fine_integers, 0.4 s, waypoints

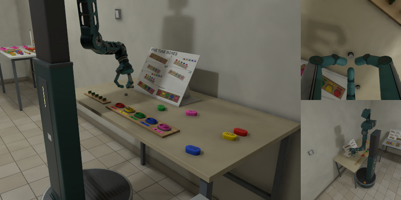R 322 47 46, 0 -1 -100, 1 100 -1, 22, tips 0 -19 136, 17 10 137, -16 9 136. Base. Camera -539 -1241 495, 60 73 -32, 77 -63 0
32157,4706,4640,203,31387,-99,2171,0,-1930,13592,1684,972,13660,-1621,936,13605,0,0,0

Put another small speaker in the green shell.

32359,4738,1014,66,31401,93,2145,0,-1862,13595,1713,973,13675,-1599,992,13598,2,1,0
